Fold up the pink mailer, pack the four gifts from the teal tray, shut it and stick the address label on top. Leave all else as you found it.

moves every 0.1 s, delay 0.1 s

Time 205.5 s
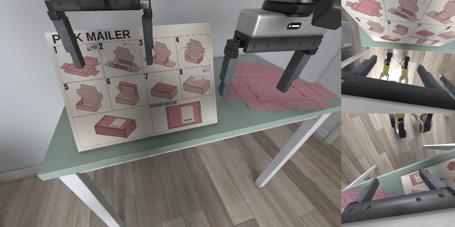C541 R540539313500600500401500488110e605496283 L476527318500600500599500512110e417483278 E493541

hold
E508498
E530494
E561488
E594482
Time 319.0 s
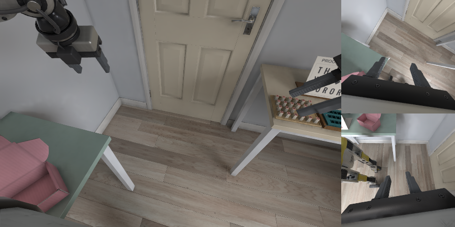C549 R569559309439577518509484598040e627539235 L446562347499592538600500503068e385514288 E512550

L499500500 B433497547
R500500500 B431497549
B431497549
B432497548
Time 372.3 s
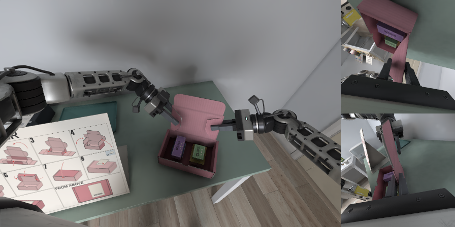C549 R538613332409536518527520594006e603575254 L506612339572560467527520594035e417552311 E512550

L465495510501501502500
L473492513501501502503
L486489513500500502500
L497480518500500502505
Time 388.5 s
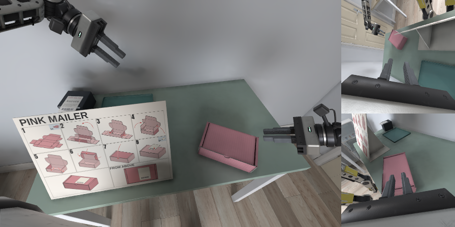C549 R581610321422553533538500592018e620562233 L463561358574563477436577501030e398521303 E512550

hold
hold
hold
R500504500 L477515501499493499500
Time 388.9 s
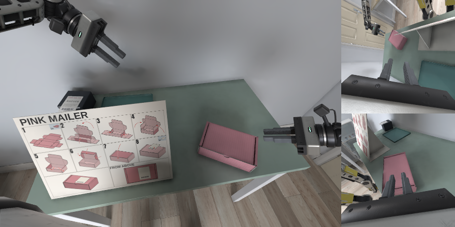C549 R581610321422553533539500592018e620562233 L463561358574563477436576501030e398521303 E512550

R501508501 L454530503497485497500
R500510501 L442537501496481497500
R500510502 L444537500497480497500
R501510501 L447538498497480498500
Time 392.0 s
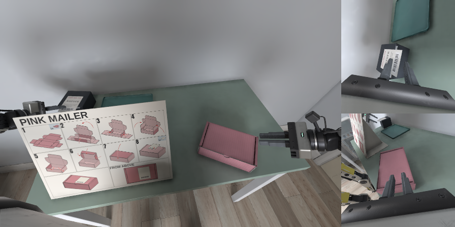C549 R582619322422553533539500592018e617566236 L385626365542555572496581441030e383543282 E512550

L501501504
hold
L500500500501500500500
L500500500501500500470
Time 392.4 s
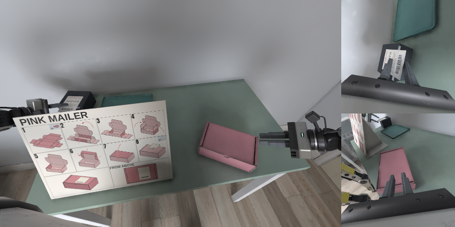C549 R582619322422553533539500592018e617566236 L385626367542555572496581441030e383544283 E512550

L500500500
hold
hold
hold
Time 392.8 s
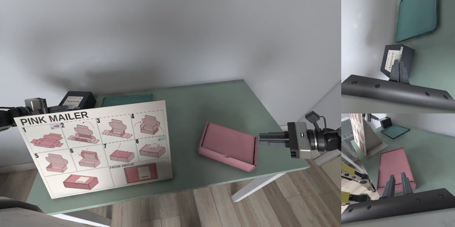C549 R581619322422553533539500592018e617566237 L384624367542552574497582444000e382543282 E512550

hold
hold
L500501499495500501500
L500493496492500501500
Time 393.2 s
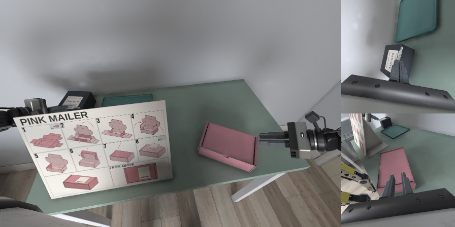C549 R581619322422553533539500592018e617566236 L384624367542552574497582443000e382542282 E512550

L500484494492500501500
L500478491494500500500
L499475493495500500500
L499474495495500500500
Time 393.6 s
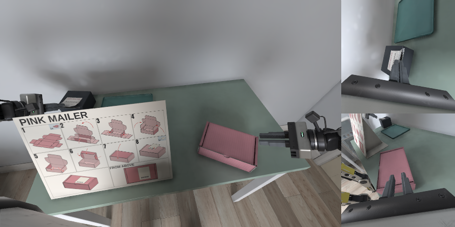C549 R581619322422553533539500592018e617566236 L384616364542560568496576435000e378534276 E512550

L500468496495500500500
L500465496496500500500
L499477498
hold
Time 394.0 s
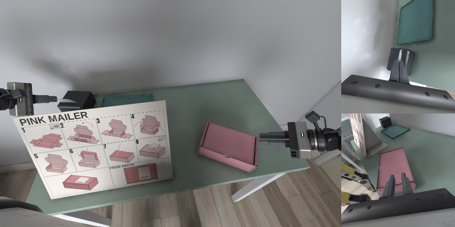C549 R581619322422553533539500592018e617566236 L384603363541564565496572431000e375530267 E512550

hold
hold
hold
hold
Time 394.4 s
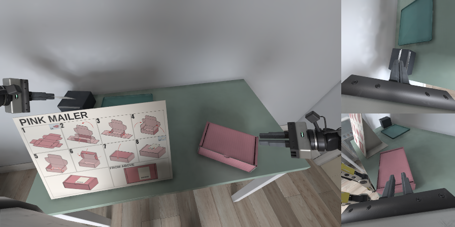C549 R581619322422553533539500592018e617566236 L384603363542564564496572431000e375530267 E512550

hold
L500500499
hold
hold
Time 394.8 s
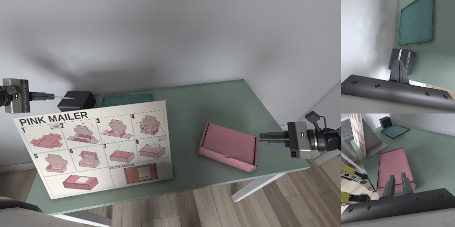C549 R581619322422553533539500592018e617566236 L384603362542564564496572431000e375529267 E512550

hold
L526497510501503498500
L552493519503506495500
L564491521504507493500
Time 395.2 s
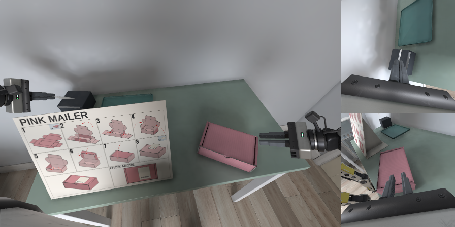C549 R582619322422553533539500592018e617566236 L392602365545562564496573432000e376530270 E512550

L562489518503506493500
L562487515503506493500
L563486514503507494500
L564486511502507494500e510500523
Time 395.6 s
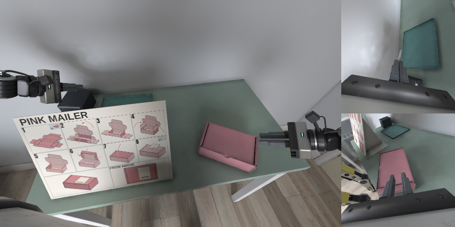C549 R581619322422553533539500592018e617566236 L419597372557554562497577436000e379531278 E512550

L564484509502506494500e511498523
L563483507502506494500e512499522
L563484505501506494500e514501523
L564483503501506495500e515499523
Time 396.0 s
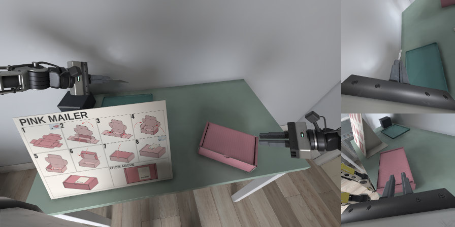C549 R581619322422553533539500592018e617566236 L446590376567547557498578438000e384530288 E512550

L564483501501505495500e517497524
L563483499501505496500e519498524
L563483498500505497500e521496524
L564485496500504497500e525493527
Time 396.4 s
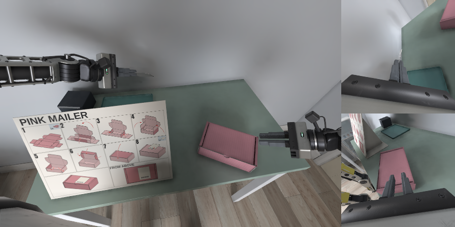C549 R582619322422553533539500592018e617566236 L474583376574542552498579439000e393529298 E512550

Re500501499 L565486494499504498500e530491528
L564490492499503500500
L564492491499503501500
L563497487498502503500
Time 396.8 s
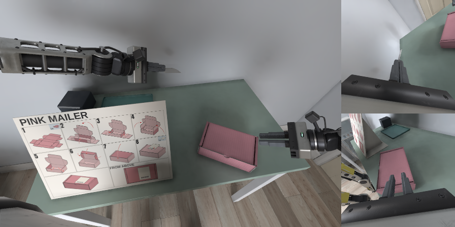C549 R582619322422553533539500592018e617566236 L502578373578541547496578438000e408525311 E512550

L563501485498501504500
L562508481497500505500
L559514477497499506500
L554518471497499508500e559491511
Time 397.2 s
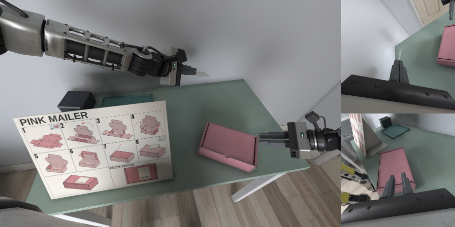C549 R581619322422553533539500592018e617566236 L529580366576548545490575435000e432518319 E512550

L550523466497499509500e558492505
L544527461497499509500e559496501
L539529457497499509500e558497496
L534530453497500509500e553502493
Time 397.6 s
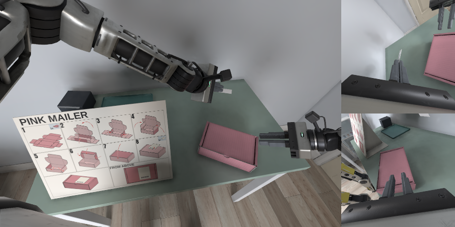C549 R581619322422553533539500592018e617566236 L549590350568559543482571432000e457516320 E512550

L528531450498500509500e549506490
L523530447498500509500e542510489
L518527448498501508500e530523492
L510516467499501505500e515520496
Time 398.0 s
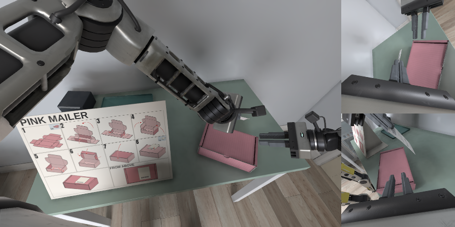C549 R581619322422553533539500592018e617566236 L561603328560569541473566430000e474521316 E512550

L503505489e504509499
L501500499
hold
L500501501
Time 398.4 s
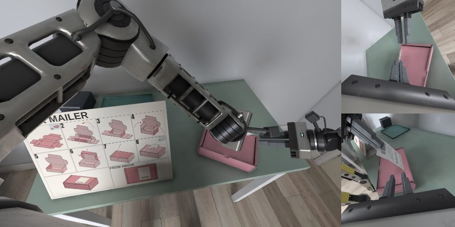C549 R582619322422553533539500592018e617566236 L563606323558571541470564429000e475524315 E512550

L501505506e499510501
R500500501 L502511509500499500500e495518501
L502514506501499500500e496520501
R500500501 L500515501502500499500e498518500
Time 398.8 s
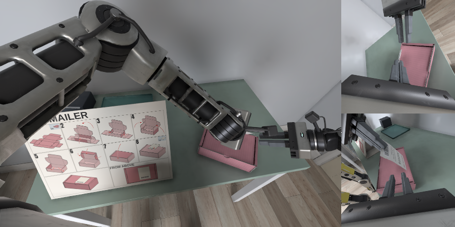C549 R582619322422553533539500592018e617566236 L563609325557571541471564429000e474530316 E512550

R500500501 L498515495503500498500
L496516491504500498500
R500499501500499500500 L495516489505500498500
R498500502 L495517488506499498500
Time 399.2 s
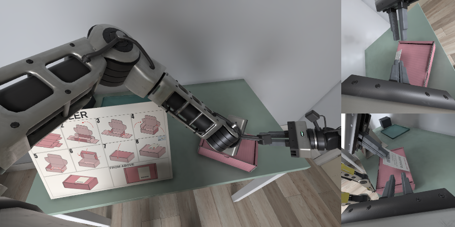C549 R582618322422553533538500592018e617566237 L562615322559567544472569433000e474538315 E512550

R488504507 L495518488508499497500e498529494
R477507512 L496518489510500496500e494535492
R471508515 L496516492510500496500e494533491
R472508515 L497513493509500496500e495528491
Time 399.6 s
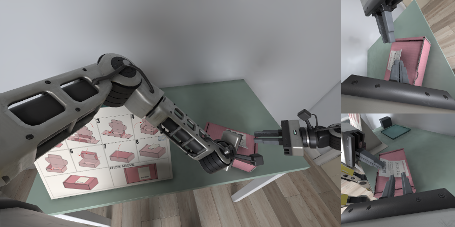C549 R575621326421553532538500593018e614569241 L560624318562558553476578442000e472552312 E512550

R476509511 L499508496e497518494
R481509508
R488509505 L500499500501500500500
R494508503
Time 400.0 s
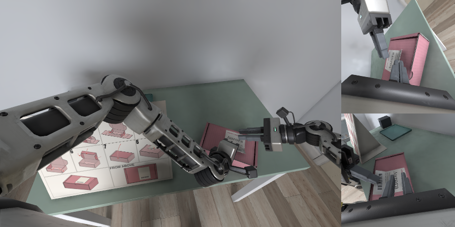C549 R565625330421553532538500593018e610572245 L560626316563553556478582447000e471556311 E512550

R498508501
R499509500
R500507499
L500500500499500500512
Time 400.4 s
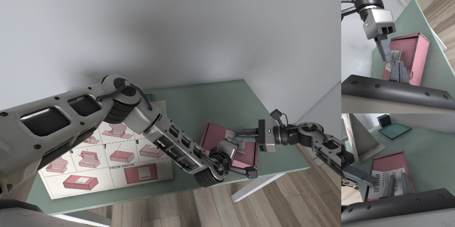C549 R564628331421552532538500593018e608573246 L560626316563553556478582447000e471556311 E512550

hold
hold
hold
L500500499
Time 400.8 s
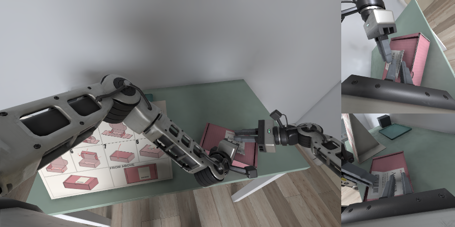C549 R564628331421552532538500593018e608574246 L560626316563553556478582447012e471556311 E512550

L497499492499500501500
L494498483497500502500
L492496480494500502500
L492496480491500503500
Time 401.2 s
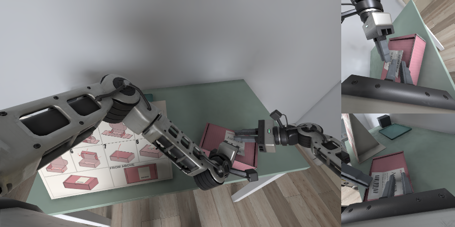C549 R564628331421552532538500593018e608574246 L558626311562556554477580444012e470556311 E512550

L492496481488500505500e498488506
R501502499 L493495483487500505500e499484507
R501496499 L496494489489500505500e498486506
R500489499 L498492495491500504500e497488505
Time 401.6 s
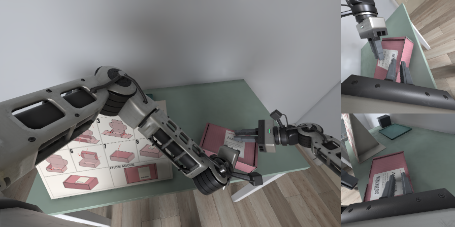C549 R564628331421553532538500593018e609573245 L555623304558568544472567432012e469550314 E512550

R499488498 L499491498492500503500e498486505
R498493494 L499492498493500503500
R493498480 L500492498493500503500
R488498468 L499492498493500503500
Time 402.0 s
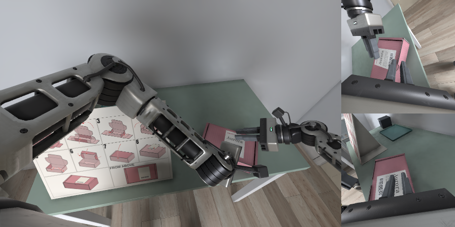C549 R564624329422553532538500593018e612571241 L554620302555576535469558424012e469545316 E512550

R489499473 L500494499
R494501485 L500498500
R497504494
R499506498
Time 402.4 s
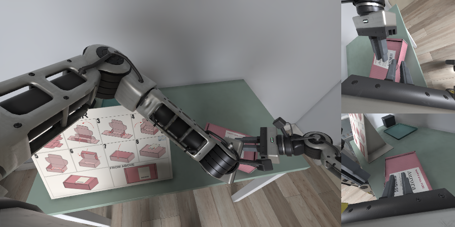C549 R560624319422553532538500593018e614570234 L554618302553579532468553422012e468543316 E512550

R500510499
R500513500
hold
R500503500
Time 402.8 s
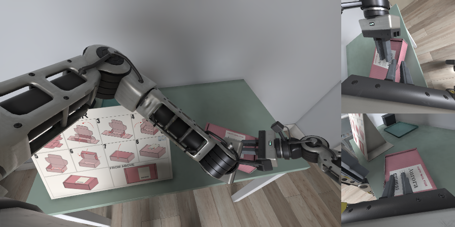C549 R559628319421553532538500593018e613572235 L554618302553579532468553422012e468543316 E512550

hold
hold
R508481495500500499504 L499482501500500500503
R519462489501500497519 L497464504500500500518
R532462483503499495500 L492460513
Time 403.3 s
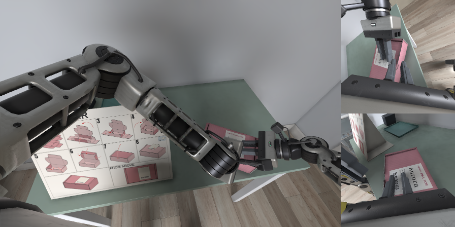C549 R562623317422553532538499593033e617567231 L554613302553578532468553422028e467538317 E512550

R541474478505497493517 L486468522500500500520
R546480477505496492500 L482473529e473470508
R547481477505497491516 L480475531500500500520
R546481476506497491500 L479476531
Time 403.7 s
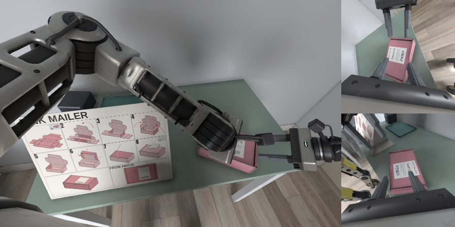C549 R580611308427560533534489593068e625552220 L547599312553578532468553422065e456525321 E512550

R543482477506497492500 L480478529
R527489486 L488487518
L496496507
hold
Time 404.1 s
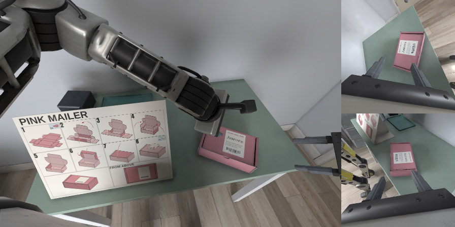C549 R594605300432564535530480593070e628542215 L541591322553578532468553422070e448519321 E512550

hold
R500500500
R500500500500500499500
hold
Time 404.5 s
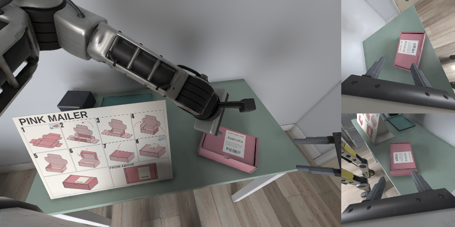C549 R594605300432564535530480593070e628542215 L541591322553579532468553422070e448519321 E512550

hold
hold
hold
hold
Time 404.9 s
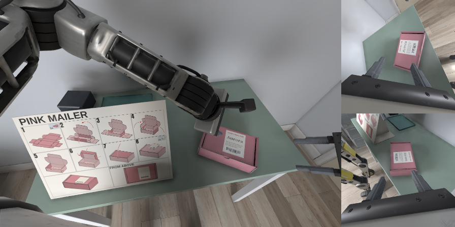C549 R594605300432565535530480593070e628542215 L541591322553579532468553422070e448519321 E512550

hold
hold
hold
hold
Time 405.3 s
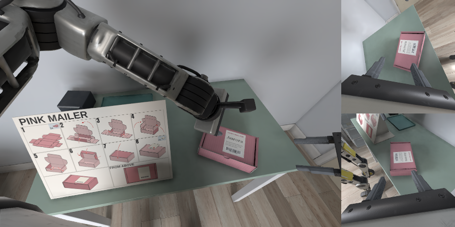C549 R594605301432565535530480593070e628542215 L541591322553579532468553422070e448519321 E512550

done
